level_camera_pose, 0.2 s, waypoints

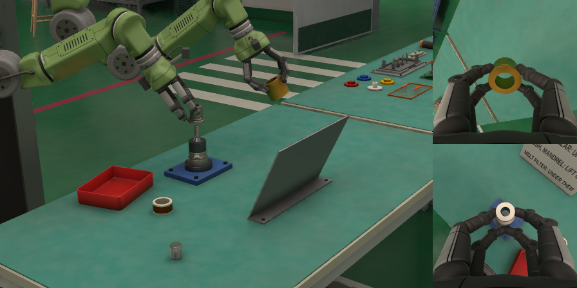R -84 535 1656, 54 84 4, 9 0 -100, 24, tips 19 -18 145, 18 21 146, -18 5 145, -18 -4 145. L 133 524 1842, 49 87 -8, -86 47 -21, 36, tips 19 26 145, 18 -26 146, -18 -26 145, -18 26 146. Base. Camera 700, -1 35 94, 100 3 0
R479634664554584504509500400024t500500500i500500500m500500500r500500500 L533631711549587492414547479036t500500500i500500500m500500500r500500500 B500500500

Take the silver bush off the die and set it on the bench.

R480636655555584501502500400009t500532483i500455472m500461468r500539468 L533631710549587492414547479021t498469486i505545476m505544476r505455475
